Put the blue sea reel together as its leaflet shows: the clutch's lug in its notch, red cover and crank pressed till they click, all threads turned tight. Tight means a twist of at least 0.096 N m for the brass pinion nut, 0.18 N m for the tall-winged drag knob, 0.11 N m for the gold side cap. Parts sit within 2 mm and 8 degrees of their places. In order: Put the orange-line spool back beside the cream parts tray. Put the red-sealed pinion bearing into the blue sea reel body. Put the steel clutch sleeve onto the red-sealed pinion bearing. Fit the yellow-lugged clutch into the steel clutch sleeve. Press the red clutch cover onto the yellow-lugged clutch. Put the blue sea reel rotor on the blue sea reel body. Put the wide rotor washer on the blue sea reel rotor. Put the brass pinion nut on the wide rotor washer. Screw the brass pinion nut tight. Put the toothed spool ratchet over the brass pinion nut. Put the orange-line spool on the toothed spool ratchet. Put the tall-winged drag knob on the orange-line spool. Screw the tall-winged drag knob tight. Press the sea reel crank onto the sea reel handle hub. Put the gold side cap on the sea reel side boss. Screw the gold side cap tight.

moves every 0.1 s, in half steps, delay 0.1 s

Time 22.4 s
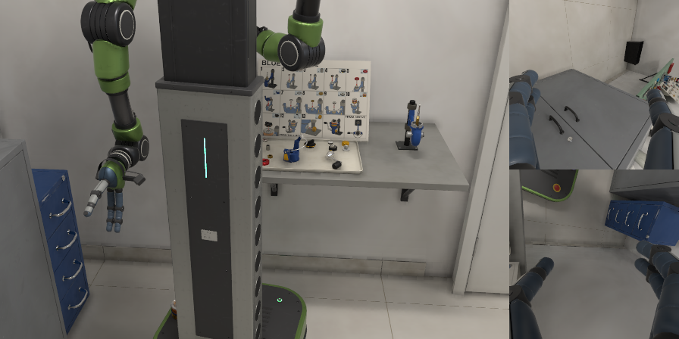C527 R469641684459591498411460479100t500441645i512558647m488558647e533594618 L405678534485569429483427433126t500575645i512426647m488426646e414567576

R500500500
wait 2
L500512511507502496500
L498526524515504489500
L495542542523508481500
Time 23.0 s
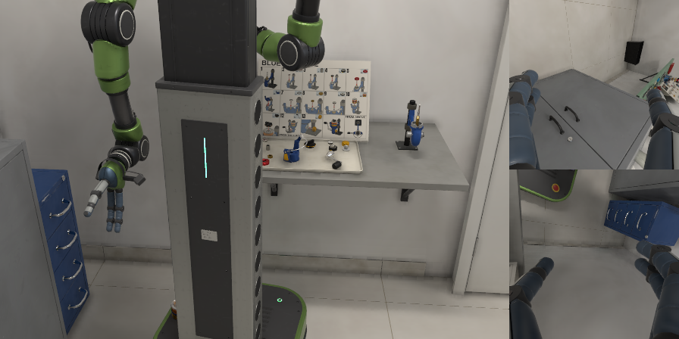C527 R469641684459591498411459479100t500441645i512558647m488558647e533594618 L405679535485570430482429432126t500575645i512426647m488426646e413567576

L495554559532512476500
L496568582541516468500
L501574599548520461500
L508570609551522458500
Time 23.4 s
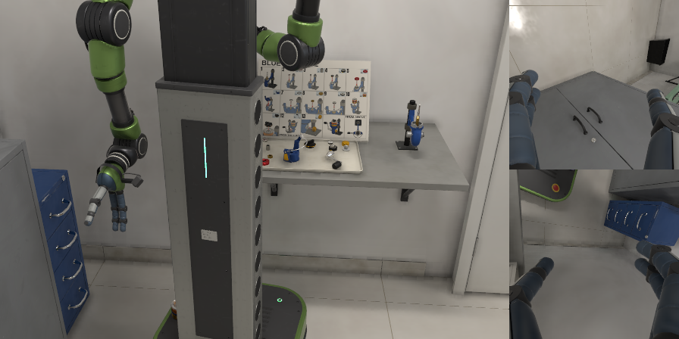C527 R469641684459591498411459479100t500441645i512558647m488558647e533594618 L404689546492584446468447422126t500575645i512426647m488426646e408566577

L514562610550524460500
L516548600544522465500
L518534584537520472500
L514522563526514478500
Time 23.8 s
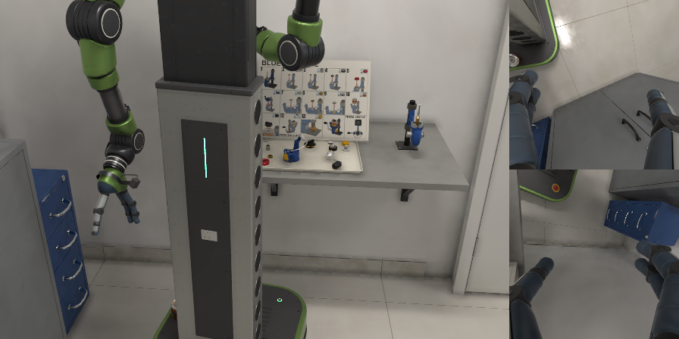C527 R469641684459591498411459479100t500441645i512558647m488558647e533594618 L406699564507595471449478417126t500575645i512426647m488426646e403566579

L512512543519510485500
L508506523512506492500
L504502510
hold
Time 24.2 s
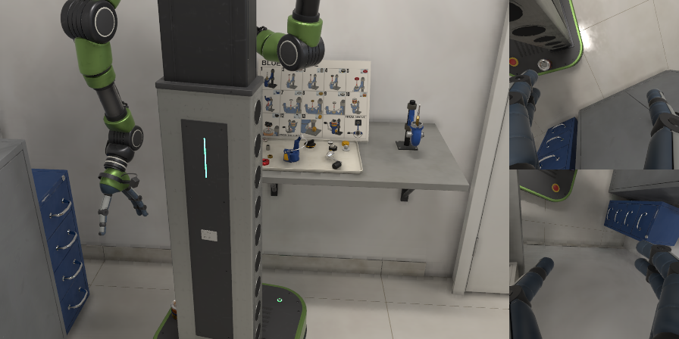C527 R469641684459591497411459479100t500441645i512558647m488558647e533594618 L408702571514597481443492418126t500575645i512426647m488426646e401565579

hold
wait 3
L503500497
hold
hold
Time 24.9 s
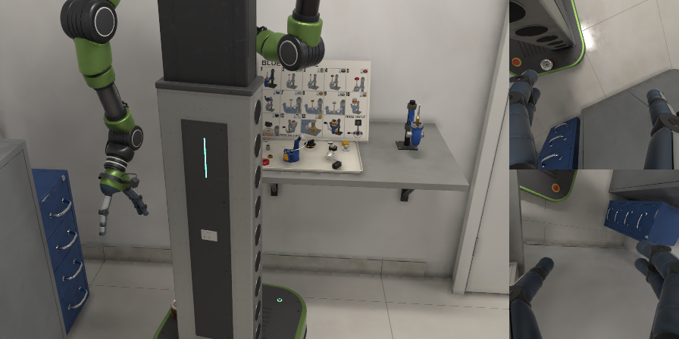C527 R469641684459591498411459479100t500441645i512558647m488558647e533594618 L408702572514597481443492419126t500575645i512426647m488426646e402565579

L501498499
hold
hold
R513508488497498500500 L498500507499494501500t500492500i500508500m500509500
R528516474496498498500 L497500514499486501500t500488500i500512500m500512500
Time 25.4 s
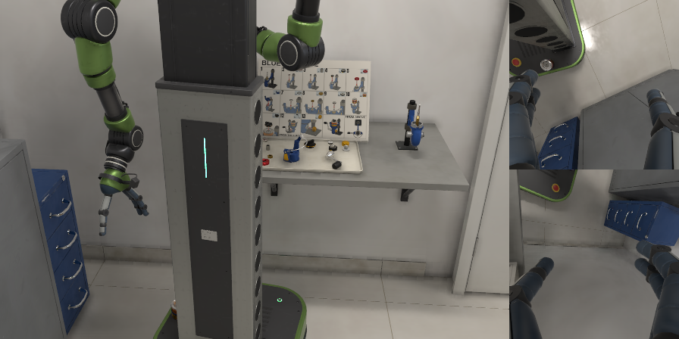C527 R469641684459591497411459479100t500441645i512558647m488558647e533594617 L408702571514597481443492418126t500573646i512428647m488428647e401565579

R546528455492496494500 L493502525500476503500t500489500i500511500m500512500
R561534442490496493500 L492502532500468506500t500489500i500510500m500511500
R576542423486494488500 L488504543500458506500t500489500i500511500m500511500
R589548408484494488500 L487504550501450507500t500495500i500501500m500500499
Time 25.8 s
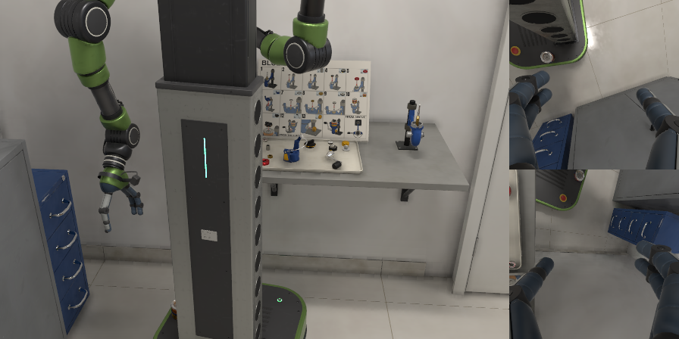C527 R478646675463592491410462479100t500441645i512558647m488558647e539594610 L406702576514598483458491410098t500558646i512443647m488444647e394566585

R598550397481494485500 L485504557500444508500t500491501i500506501m500507501
R602548390479494486500 L486504559500442508500t500498500i500502500m500503500
R604544388478496485500 L489504559500442508500t500497499i500503499m500505500
R603542387478496485500 L492504556501442507500t500499499i500502499
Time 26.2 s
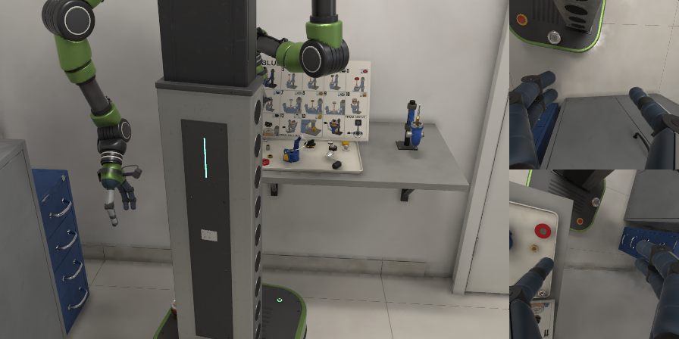C527 R495654657471594480408467480100t500441645i512558647m488558647e549593598 L403703586514598488490489401088t500553646i512447647m488449647e382567597

R603540387477498483500 L498504557501442507500t500496500i500502500m500503500
R601540385477498483500 L503504557501442507500t500482499i500513500m500514500
R600540384477502483500 L510504556500444508500t500501500i500502500m500499500
R598540383475502482500 L516504556500444508500t500505500m500497500
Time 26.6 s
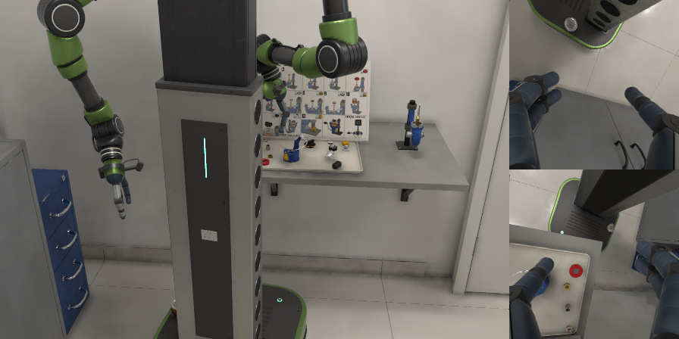C527 R512661638480592468405473483100t500441645i512558647m488558647e558589585 L403704596512599492524490403070t500542646i512455647m488456647e375567607

R596542382475504482500 L523504555501444507500i500495500
R594544381475506482500 L529504552501442507500
R590546379474510480500 L535506552501442507500
R590546376474512480500 L542506551501442507500
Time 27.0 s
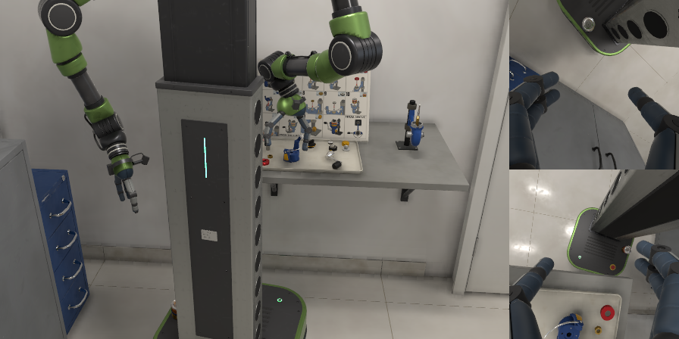C527 R529668618488589455402482490100t500441645i512558647m488558647e563584575 L407705605510599496554491416084t500551646i512450647m488450647e373568613

R586546375474512478500 L546506550501442507500
R583548375474514478500 L552506548500442508500
R579548373476514476500 L556506543500444508500
R578546372477516478500 L562508538500444508500
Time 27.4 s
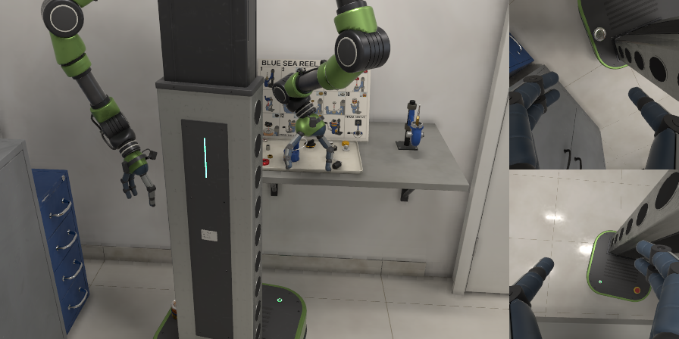C527 R545677594496581442400495501100t500441645i512558647m488558647e565580568 L416706614505600498581495442084t500552646i512450647m488450647e374569614

R572540371478516476500 L571510527501446507500
R566534377480514478500 L574512516501450507500
R548524407485510484500e469492472 L561510507501464504500
R532514441491506490500e460494474 L541506500501478504500
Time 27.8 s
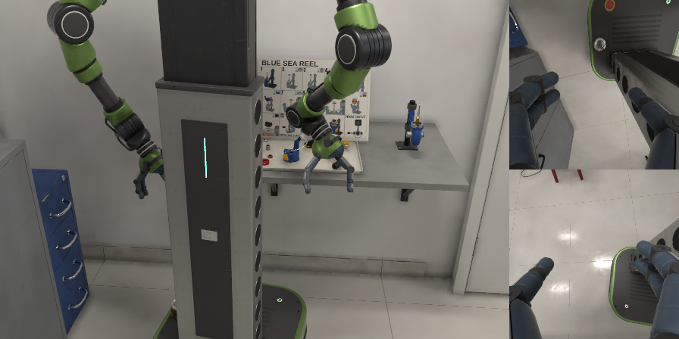C527 R554682576500575434400506508100t500441645i512558647m488558647e563578562 L426708617502600500593498464084t500552646i512450647m488450647e383572605

R516508467495504494500e500498497 L526504498500488503500
R509506478e571498536 L518504499500492500500
R511504479496502496500e609498563 L516504499500492500500
R515502481495502494500e583498552 L517502498500492500500
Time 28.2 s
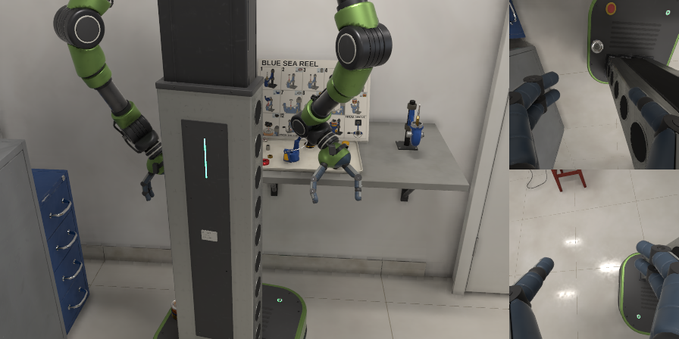C527 R557684571501574433401509509100t500441645i512558647m488558647e569577565 L430709616501600500595499470084t500552646i512450647m488450647e389573600

R515500478495504494500e534500523 L518502499499494501500
R514502474495504494500e478500479 L520502498499492501500
R511504468495504494500e452498463 L521504497499492501500
R507504472e456498467 L517504495500492500500
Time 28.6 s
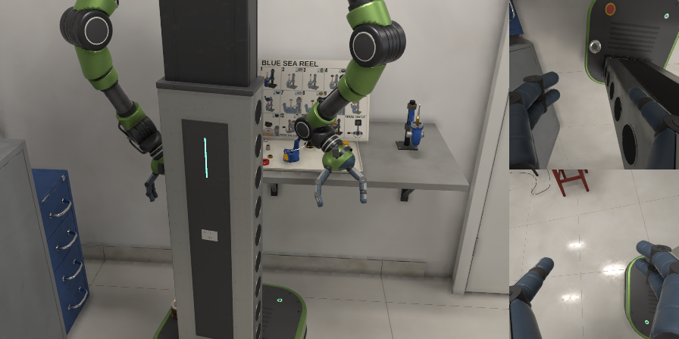C527 R560684567502572430402513511100t500441645i512558647m488558647e570577566 L434709616500600500597500475084t500552646i512450647m488450647e395574595

hold
R503500494 L506500500500498500500
L503500503
hold
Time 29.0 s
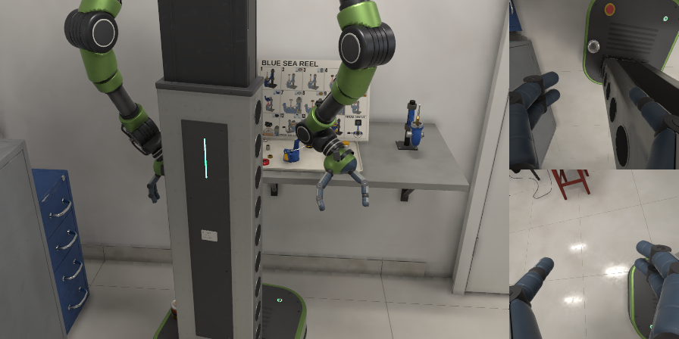C527 R560685564502571430402514512100t500441645i512558647m488558647e565577562 L435710615500600500597500477084t500552646i512450647m488450647e398574593

hold
hold
hold
L499500501
hold
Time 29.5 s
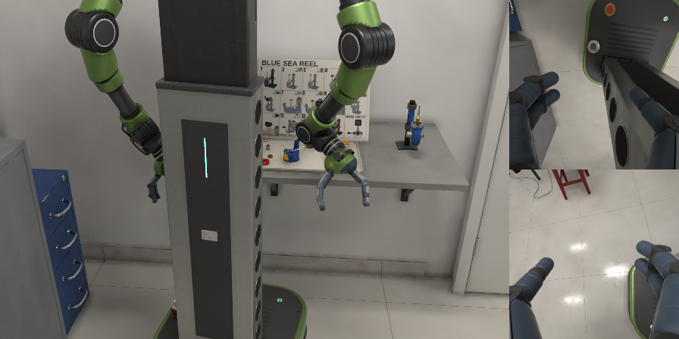C527 R560685564502571430402514511100t500441645i512558647m488558647e565577562 L435710615500600500597500477084t500552646i512450647m488450647e398574593

hold
hold
hold
R499504501 L500504503
R499510501e514512509 L500512503e500512500
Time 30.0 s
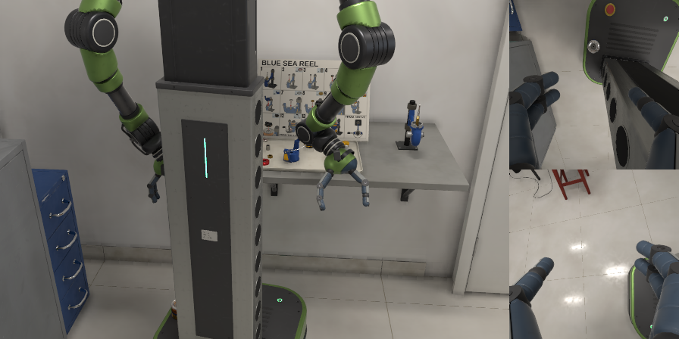C527 R560685564502571430402514511100t500441645i512558647m488558647e565577562 L435710615500600500597500477084t500552646i512450647m488450647e397574594

R500520503e517522509 L500520503e500520500
R501528501e518532508 L500528500e500530497
R501536501e507538502 L500536500e500538497
R500544500e503546500 L500546500e501546499
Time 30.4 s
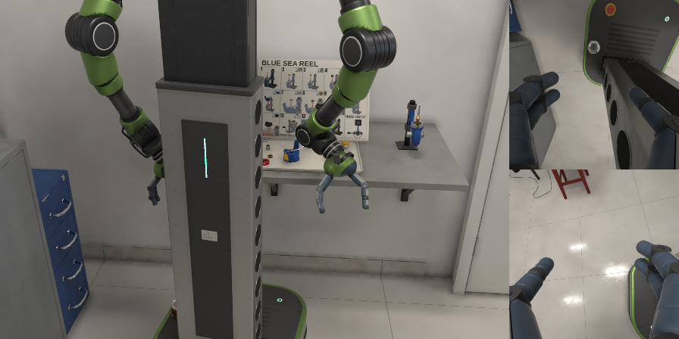C527 R560688564502571430402514512100t500441645i512558647m488558647e567581563 L435713615500600500597500477084t500552646i512450647m488450647e397579594

R500554500e500552503 L500554500e501554501
R500562500e497558506 L500562503e504558504
R499566501e495562507 L500566503e505562509
R499562501e497560506 L499564501e505560506
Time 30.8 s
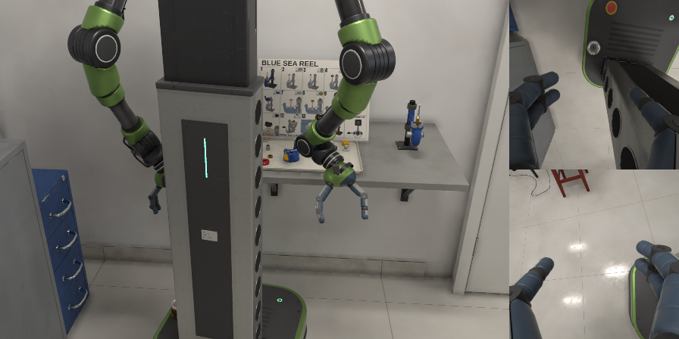C527 R560698564502571430402514512100t500441645i512558647m488558647e567591564 L435723616500600500597500477084t500552646i512450647m488450647e398588595

R500556503e498556504 L500558500e501556501
R499554501e501554501 L500552500e501554499
R500552500e500554500 L501552501e500552500
R500550500e500552500 L500550500e499552499
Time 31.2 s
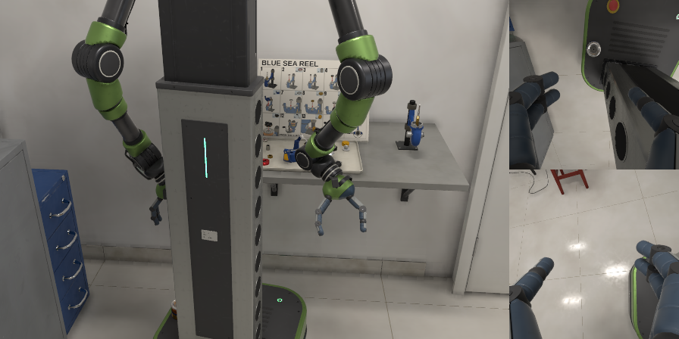C527 R560707564502571430402514512100t500441645i512558647m488558647e566600565 L435733616500600500597500477084t500552646i512450647m488450647e398598595

R500552500e500552500 L500552500e500552500
R499550501e500552500 L500550500e499552499
R499550501e500552500 L499550501e499552499
R499552501e501554501 L500552503e500552500
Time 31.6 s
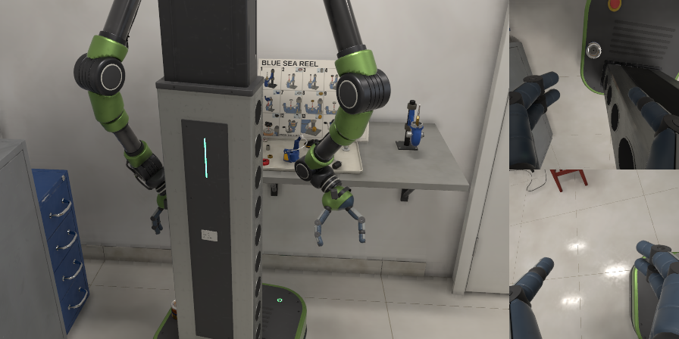C527 R560716564502571430402514512100t500441645i512558647m488558647e566609564 L435741615500600500597500477084t500552646i512450647m488450647e398606595

R500552500e501554501 L500552503e500554500
R500552500500500500500e501554501 L501552501e500554500
R500550500e501552499 L500552500e500552497
R501554501e500554500 L500554500e500554500
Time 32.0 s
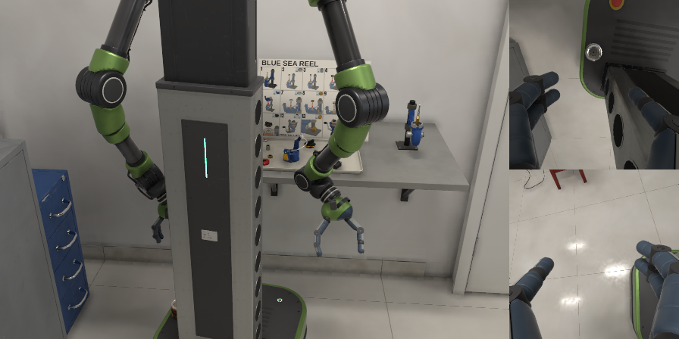C527 R560725564502571430402514512100t500441645i512558647m488558647e566618564 L435750616500600500597500477084t500552646i512450647m488450647e398615595

R500554503e500554500 L500554500e500554500
R500554503e500554500 L500554500e500554500
R499550501e500554500 L500552500e499552499
R500554500e500554500 L499554501e500554500
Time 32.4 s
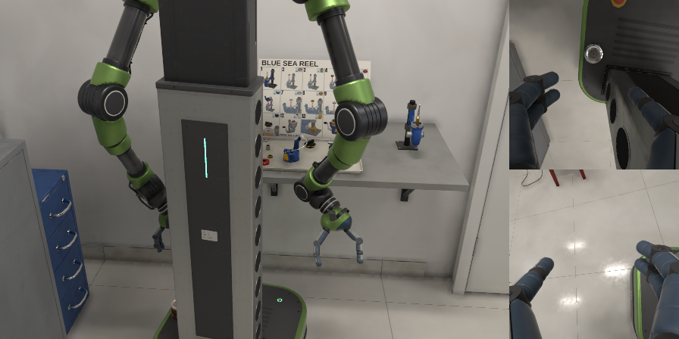C527 R560735564502571430402514512100t500441645i512558647m488558647e566627564 L435760615500600500597500477084t500552646i512450647m488450647e398624595

R500554500e500554500 L500554503e500554500
R500556500e499556501 L500556503e501556501
R501552501e500554500 L501552501e500554500
R501550501e501552499 L500550500e500552497
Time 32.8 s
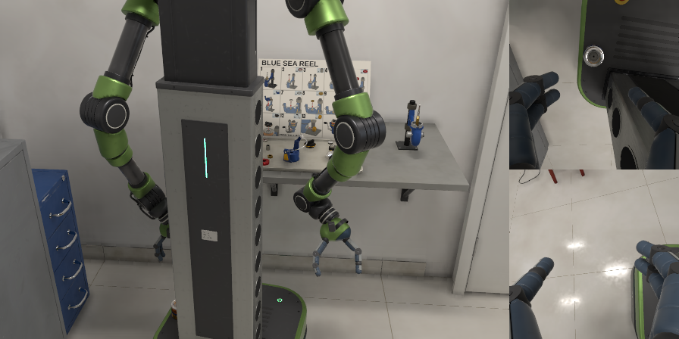C527 R560743564502571430402514512100t500441645i512558647m488558647e566636564 L435768616500600500597500477084t500552646i512450647m488450647e398633595

R501550501e500552500 L500552500e500552497
R500552500e500554500 L500554500e500554500
R499554501e499554501 L500554500e500554500
R499554501e499554501 L500552500e500554500
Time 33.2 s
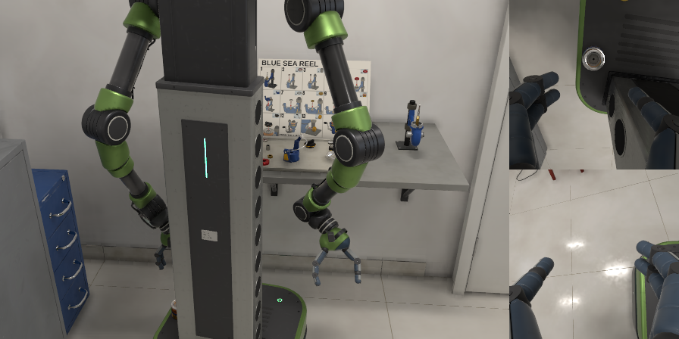C527 R560752564502571430402514512100t500441645i512558647m488558647e567645564 L435777615500600500597500477084t500552646i512450647m488450647e398642595

R499552501e500554500 L500552500e499552499
R500552500e500554500 L499552501e499554499
R500554500e500554500 L500556503e500556500
R501556501e499556501 L501556501e501556501
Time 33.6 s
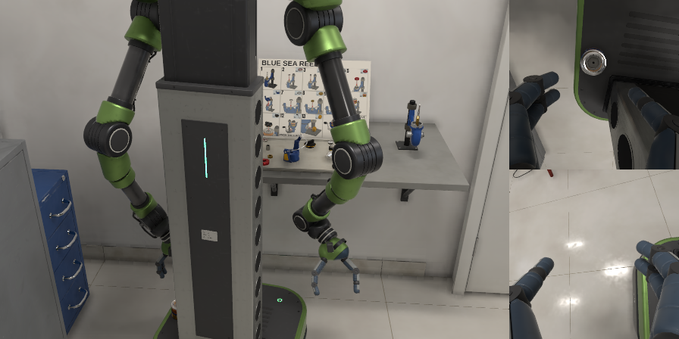C527 R560761564502571430402514512100t500441645i512558647m488558647e566654564 L435786615500600500597500477084t500552646i512450647m488450647e398651595

R501554501e500554500 L501554501e500554500
R501552501e500554500 L500552500e499552499
R500550500e501552499 L500550500e497552497
R500546500e502550496 L500546500e496550496
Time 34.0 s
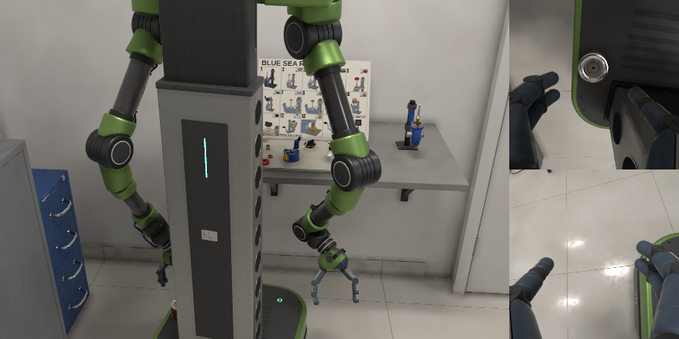C527 R560770564502571430402514512100t500441645i512558647m488558647e567663564 L435795616500600500597500477084t500552646i512450647m488450647e398660595

R499540501e505546493 L500540500e495544491
R499532501e503538494 L500532500e495536494
R499522501e503526497 L500524500e497526497
R500514500e500516500 Le500514500
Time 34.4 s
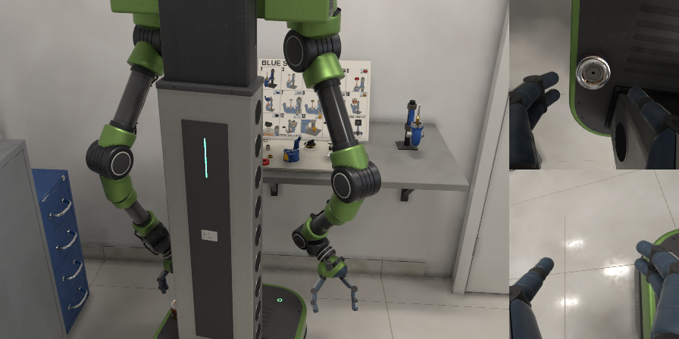C527 R560776564502571430402514512100t500441645i512558647m488558647e567669563 L435801615500600500597500477084t500552646i512450647m488450647e397667593

hold
hold
L499502501
hold
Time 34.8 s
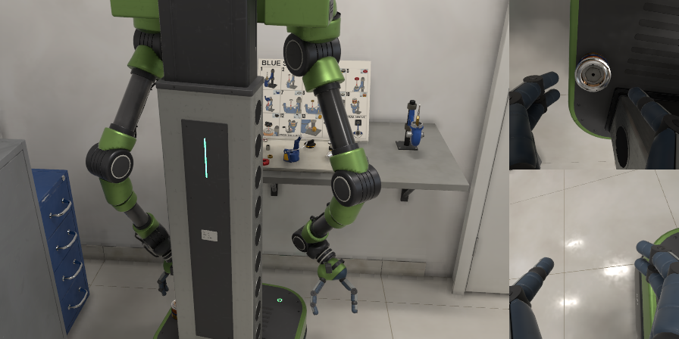C527 R560778564502571430402514512100t500441645i512558647m488558647e567670563 L435802615500600500597500477084t500552646i512450647m488450647e397667594

hold
hold
L501516501t500496500i500504500m500504500
L501530501
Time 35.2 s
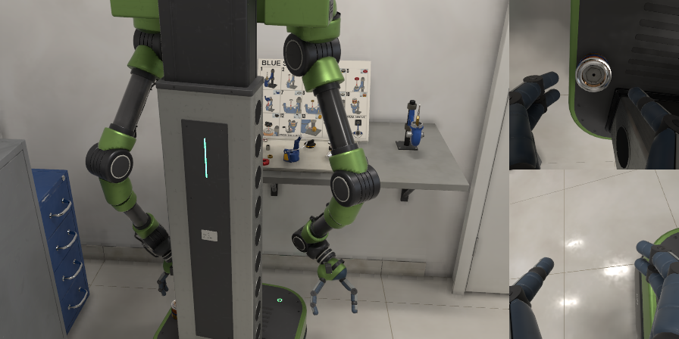C527 R560778564502571430402514512100t500441645i512558647m488558647e566670563 L435803616500600500597500477084t500552646i512450647m488450647e397668594

L501544501t500496500i500504500m500504500
L500548500t500496500i500504500m500504500
L500548500t500500499i500500499m500500499
L500544500t500491500i500507500m500507500
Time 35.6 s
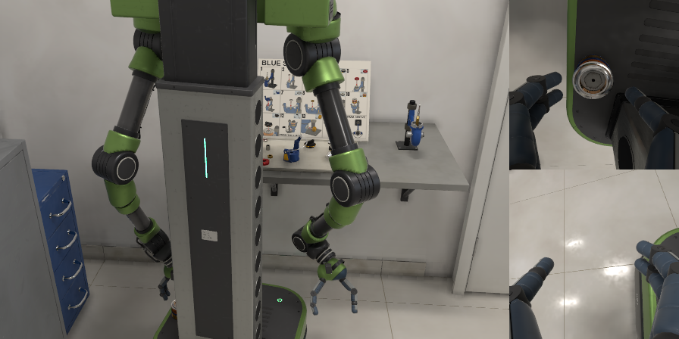C527 R560778564502571430402514512100t500441645i512558647m488558647e566670563 L435810616500600500597500477075t500547646i512455647m488455647e402673600

L500536500t500497500i500503500m500502500
L500526500t500490500i500508500m500508500
Lt500501500i500499500m500499500
Lm500499500
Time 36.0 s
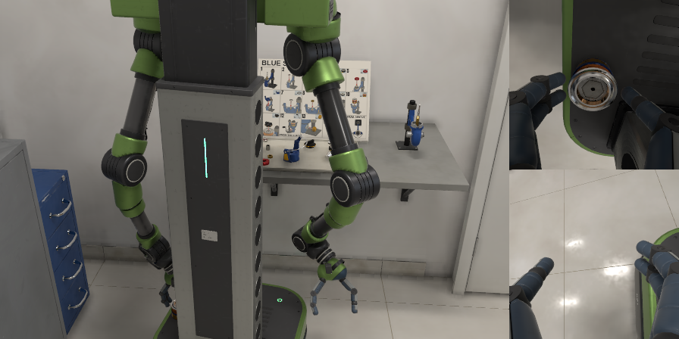C527 R560778564502571430402514512100t500441645i512558647m488558647e566670563 L435815615500600500597500477063t500540646i512460647m488460647e406676604

L499502501i500497500
Lt500502500
hold
hold
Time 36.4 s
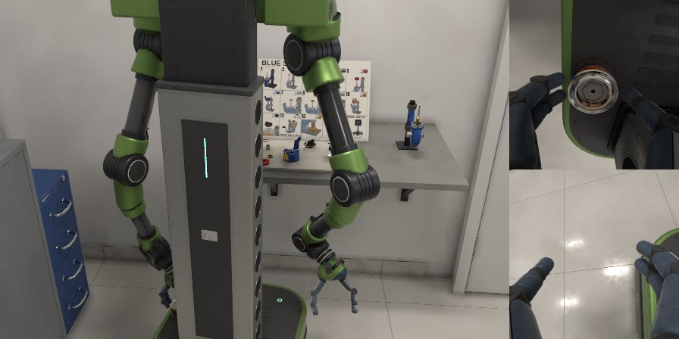C527 R560778564502571430402514512100t500441645i512558647m488558647e566670563 L435816616500600500597500477068t500543646i512458647m488458647e406676605

Lt500492500i500508500m500508500
L500502500501500501500t500498500i500501500m500501500
Lt500495500i500504500m500504500
Lt500495500i500505500m500505500
L500500500i500505500m500505500
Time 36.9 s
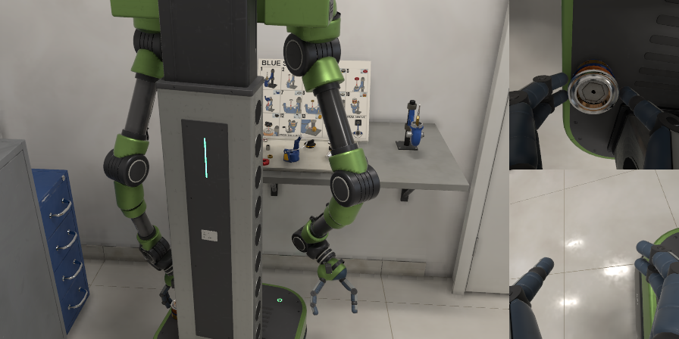C527 R560778564502571430402514512100t500441645i512558647m488558647e566670563 L435816616500600500597501477060t500538646i512461647m488462647e406676604

Lt500499500i500505500m500505500
Lt500499500i500501500m500501500
Lt500495499i500502499m500503499
L500498500499500499500t500491498i500505499m500505499
Lt500490498i500506499m500507499
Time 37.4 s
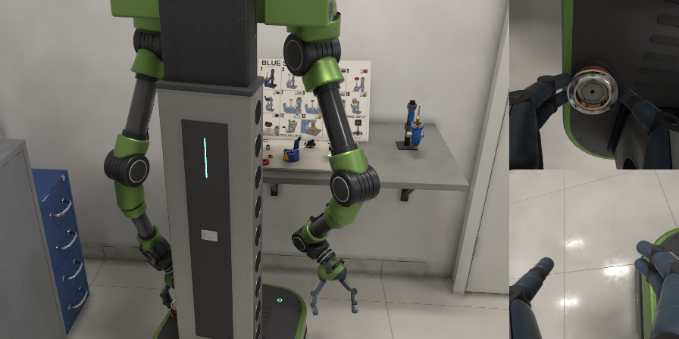C527 R560778564502571430402514512100t500441645i512558647m488558647e566670563 L435816616500600500597501477053t500535646i512466646m488465647e406676604

hold
Li500507499m500508499
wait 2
R500498500 L500498500
R500492500 L500492500
R500486500e506486503 L500484500e497486500
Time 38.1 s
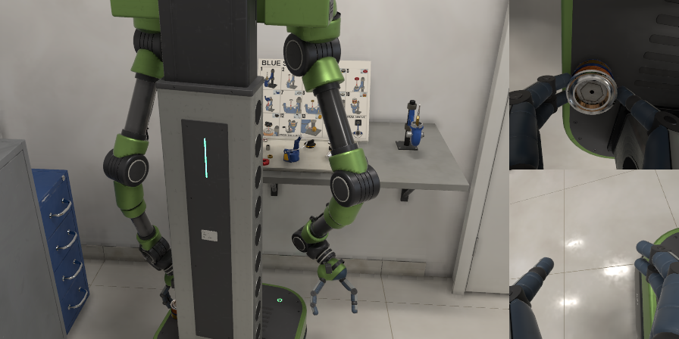C527 R560778564502571430402514512100t500441645i512558647m488558647e566670563 L435816616500600500597500477051t500534645i512466646m488465647e406676604

R501476501e505476506 L500476500e500476503
R501468501e504468507 L500468500e503468506
R500460500e501460504 L500460500e500460503
R500452500e501452501 L500452500e499452501
